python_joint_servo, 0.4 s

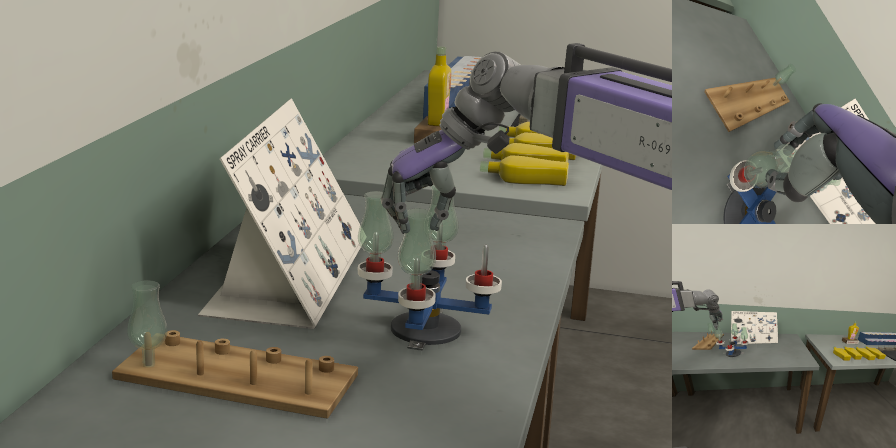R joints 39 92 32 29 -69 -67, 553 -290 211, 2 -12 -99, 94 35 -3, 27, tips 15 22 122, 23 63 123, 6 65 123, -8 29 64, -17 31 56. Torso joints 701. Base. Camera 220 1140 720, 28 -90 -33, -95 -31 2
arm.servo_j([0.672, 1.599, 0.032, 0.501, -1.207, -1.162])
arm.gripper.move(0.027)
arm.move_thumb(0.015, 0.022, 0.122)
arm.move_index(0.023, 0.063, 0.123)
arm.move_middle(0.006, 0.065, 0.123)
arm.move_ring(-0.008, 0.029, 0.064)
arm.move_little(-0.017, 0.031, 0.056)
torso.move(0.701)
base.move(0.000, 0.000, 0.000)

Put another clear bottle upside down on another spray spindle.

arm.servo_j([0.703, 1.579, 0.047, 0.555, -1.246, -1.174])
arm.gripper.move(0.013)
arm.move_thumb(0.015, 0.031, 0.120)
arm.move_index(0.023, 0.061, 0.122)
arm.move_middle(0.006, 0.058, 0.121)
arm.move_ring(-0.008, 0.029, 0.063)
arm.move_little(-0.017, 0.031, 0.057)
